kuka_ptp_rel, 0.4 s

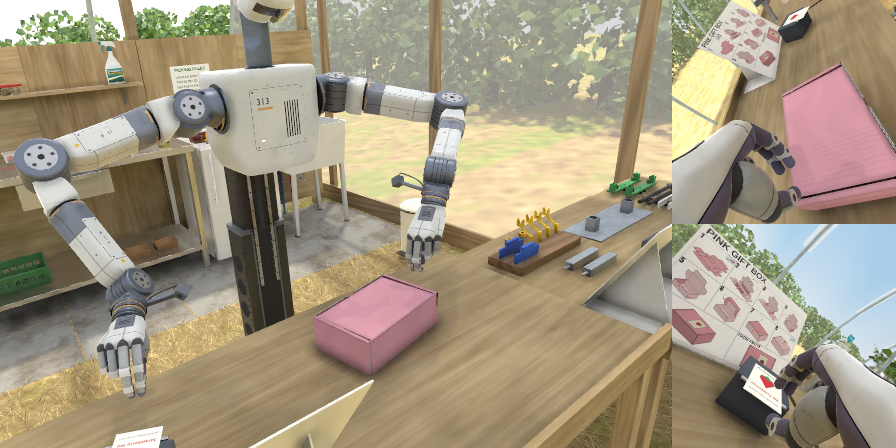R joints 23 81 -74 99 -45 -48 140, 492 -538 120, 55 -20 -81, 76 -28 59, 29, tips 15 25 124, 23 69 125, 6 69 125, -10 40 66, -21 39 60. L joints 75 45 -97 97 85 -38 -14, 538 107 162, 0 0 -100, -43 90 0, 21, tips 15 -29 124, 24 -65 125, 6 -65 125, -10 -40 66, -22 -39 60. Torso joints 818. Base. Camera 1262 -624 669, -77 53 -36, 59 81 -7

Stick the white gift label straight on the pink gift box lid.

R: PTP_REL {A1 -4.06, A2 -11.69, A3 -0.49, A4 -15.35, A5 -18.99, A6 -14.13, A7 13.22}
R: GRIP(29.4)
L: PTP_REL {A1 0.00, A2 0.05, A3 0.00, A4 0.04, A5 0.00, A6 0.02, A7 -0.01}
L: GRIP(20.0)
